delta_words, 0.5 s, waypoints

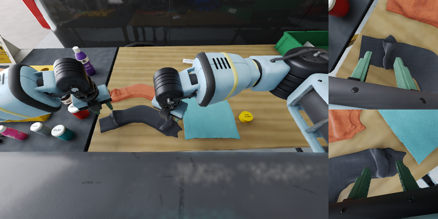R 27 425 238, 9 98 15, 88 0 -48, 49. L -257 423 269, -6 99 14, 92 0 40, 44. Base. Head 0 58. Camera 519, 0 85 53, 100 0 0

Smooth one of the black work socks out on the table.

R left 8 down 42 away 7 tipnear 7 cw 2 tipleft 4 close 3 L right 18 down 42 away 39 tipnear 6 ccw 4 tipright 3 close 13 B500500500
